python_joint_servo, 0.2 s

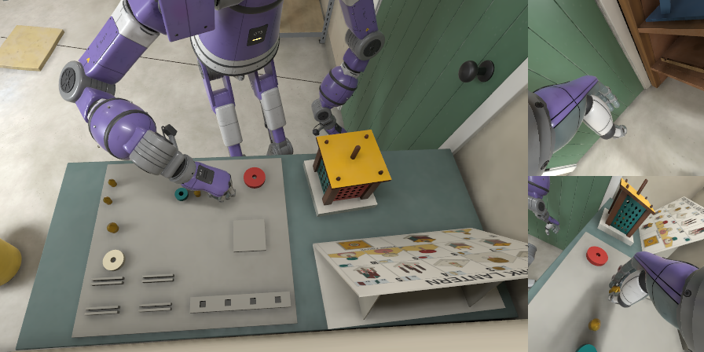R joints 8 52 6 125 74 -70 -36, 348 -252 865, -1 -1 -100, 53 85 -1, 8, tips 16 37 124, 24 59 125, 6 59 125, -10 42 57. L joints 31 35 -96 61 -17 -55 158, 168 302 471, -5 -6 -100, -64 -77 8, 40, tips 15 -19 124, 21 -74 125, 4 -74 125, -12 -75 122. Torso joints 451. Base. Camera 682 -299 1572, -41 22 -89, 43 90 2
right.servo_j([0.138, 0.906, 0.110, 2.175, 1.291, -1.230, -0.637])
right.gripper.move(0.008)
right.move_thumb(0.016, 0.037, 0.124)
right.move_index(0.024, 0.059, 0.125)
right.move_middle(0.006, 0.059, 0.125)
right.move_ring(-0.010, 0.042, 0.057)
left.servo_j([0.542, 0.606, -1.671, 1.073, -0.304, -0.952, 2.755])
left.gripper.move(0.040)
left.move_thumb(0.015, -0.019, 0.124)
left.move_index(0.021, -0.074, 0.125)
left.move_middle(0.004, -0.074, 0.125)
left.move_ring(-0.012, -0.075, 0.122)
torso.move(0.451)
base.move(0.000, 0.000, 0.000)

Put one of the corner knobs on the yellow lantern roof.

right.servo_j([0.177, 0.924, 0.104, 2.209, 1.299, -1.258, -0.580])
right.gripper.move(0.000)
right.move_thumb(0.016, 0.048, 0.120)
right.move_index(0.023, 0.054, 0.123)
right.move_middle(0.006, 0.055, 0.123)
left.move_middle(0.004, -0.075, 0.125)
